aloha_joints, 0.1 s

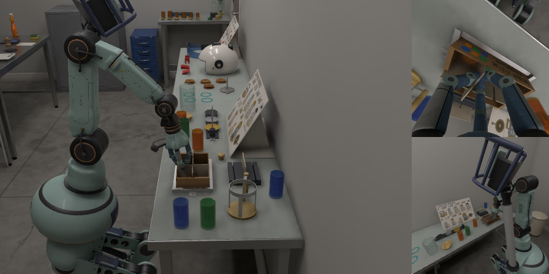R joints 9 -15 136 4 35 -97, 318 -49 70, 19 -3 -98, 8 100 -1, 0, tips 0 -10 146, 5 4 146, -5 4 146. Torso joints 88. Base. Camera 291 -1430 878, 8 89 -45, 100 -9 -1
[0.162, -0.261, 2.366, 0.062, 0.617, -1.691, 0.00, 0.000, -0.010, 0.146, 0.005, 0.004, 0.146, -0.005, 0.004, 0.146, 0.088, 0.000, 0.000, 0.000]

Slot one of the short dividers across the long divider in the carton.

[0.162, -0.261, 2.366, 0.063, 0.617, -1.691, 0.04, 0.000, 0.002, 0.140, -0.008, -0.005, 0.136, 0.009, -0.005, 0.136, 0.088, 0.000, 0.000, 0.000]
